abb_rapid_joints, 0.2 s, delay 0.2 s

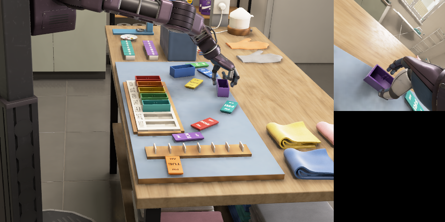R joints 77 43 -106 78 44 -62 97, 595 -286 59, 0 0 -100, 77 -64 0, 50, tips 12 8 105, 20 71 106, 5 71 105, -8 34 56, -18 33 50. Torso joints 744. Base. Camera -761 -1602 773, 58 70 -41, 78 -62 5
MoveAbsJ [77.4,42.6,-106.1,77.5,44.0,-62.1,96.7], vmax, fine, tool0;
g_MoveTo 49.8;
Set_thumb [12.3,8.2,104.6];
Set_index [19.8,70.6,105.6];
Set_middle [4.9,70.5,105.1];
Set_ring [-8.5,34.2,55.5];
Set_little [-18.2,32.6,50.3];
Set_torso [744.2];
Set_base [0.0,0.0,0.0];

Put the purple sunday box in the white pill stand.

MoveAbsJ [77.2,42.5,-106.1,77.3,43.9,-61.9,96.7], vmax, fine, tool0;
g_MoveTo 41.1;
Set_thumb [12.3,15.2,104.6];
Set_index [19.8,64.6,105.6];
Set_middle [4.9,63.5,105.0];
Set_little [-17.8,33.1,50.0];
Set_base [0.0,0.1,0.0];
